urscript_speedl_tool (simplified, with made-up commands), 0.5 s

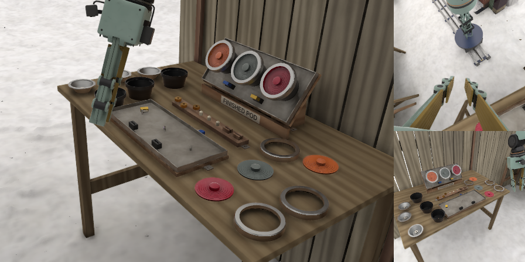R -189 404 849, -25 93 -25, 3 27 96, 37. Base. Camera 679, 2 46 89, 100 -5 0

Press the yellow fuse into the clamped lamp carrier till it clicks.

speedl(in_tool([0.083, 0.214, 0.029, 0.35, -0.07, 0.60]), a=5)
rq_move(201)
set_base([0.000, 0.000, 0.000])
